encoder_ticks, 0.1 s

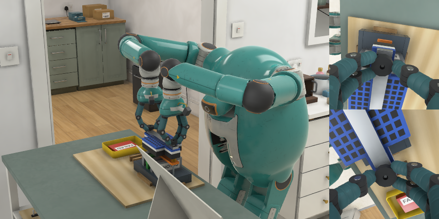R joints 106 44 -75 103 103 -89 104, 410 -35 174, 0 0 -100, 92 -39 0, 17, tips 0 -18 145, 12 16 146, -12 17 146. L joints 97 56 -67 109 101 -95 -101, 415 120 176, -1 1 -100, 100 8 -1, 17, tips 0 17 145, 12 -17 146, -12 -17 146. Torso joints 478. Base. Camera 1219 1401 797, -49 -81 -32, -86 52 0
3249,2553,1196,3221,3218,1032,3236,17,0,-18,145,12,16,146,-12,17,146,3146,2683,1290,3285,3193,962,902,17,0,17,145,12,-17,146,-12,-17,146,478,0,0,2048

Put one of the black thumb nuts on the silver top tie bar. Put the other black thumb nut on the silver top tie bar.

3266,2549,1167,3208,3235,1048,3549,2,0,-6,140,12,8,143,-12,8,143,3131,2680,1304,3286,3185,956,578,3,0,5,140,12,-7,142,-12,-8,143,479,0,0,2048
